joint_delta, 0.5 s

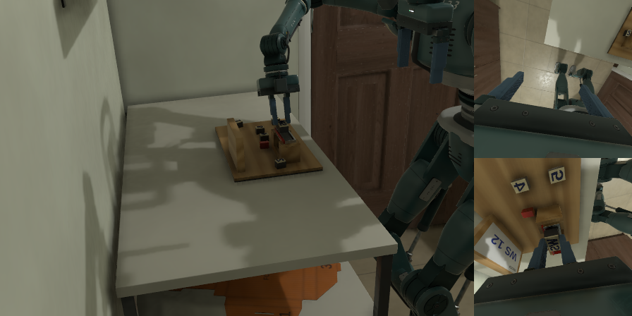R joints 101 47 -118 103 -72 54 138, 459 -158 104, 1 34 -94, -100 2 0, 25. L joints -14 119 43 123 -52 94 -131, 310 278 348, 0 0 -100, 0 -100 0, 110. Torso joints 394. Base. Camera 811 1126 618, -15 -89 -42, -98 19 -6

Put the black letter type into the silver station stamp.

R489502496496493491494475 B500500500
